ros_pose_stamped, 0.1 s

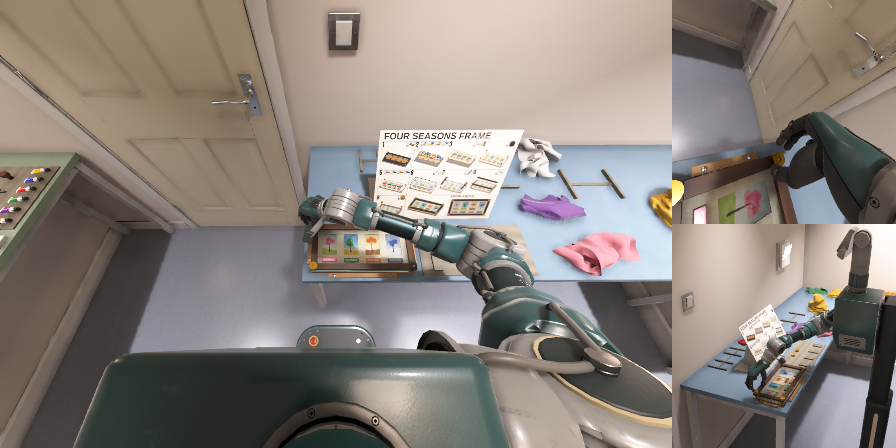R 458 73 853, 1 1 -100, 66 75 1, 29, tips 15 25 125, 24 68 126, 6 69 125, -10 40 66, -22 39 59. Base. Head 0 62. Camera 118 -3 1495, 47 0 -88, 0 -100 0
pose: {position: {x: 0.4582, y: 0.0729, z: 0.8533}, orientation: {x: 0.350, y: 0.937, z: 0.005, w: 0.004}}
gripper: {position: 0.0289}
thumb: {thumb_x: 0.0146, thumb_y: 0.0246, thumb_z: 0.1249}
index: {index_x: 0.0240, index_y: 0.0681, index_z: 0.1257}
middle: {middle_x: 0.0063, middle_y: 0.0688, middle_z: 0.1252}
ring: {ring_x: -0.0102, ring_y: 0.0404, ring_z: 0.0659}
little: {little_x: -0.0217, little_y: 0.0387, little_z: 0.0594}
base: {forward: 0.0000, left: 0.0000, turn_left: 0.000}
head: {pan: 0.001, tilt: 1.081}

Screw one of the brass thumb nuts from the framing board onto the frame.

pose: {position: {x: 0.4582, y: 0.0721, z: 0.8590}, orientation: {x: 0.350, y: 0.937, z: 0.005, w: 0.004}}
thumb: {thumb_x: 0.0144, thumb_y: 0.0245, thumb_z: 0.1248}
index: {index_x: 0.0242, index_y: 0.0681, index_z: 0.1255}
little: {little_x: -0.0210, little_y: 0.0389, little_z: 0.0587}
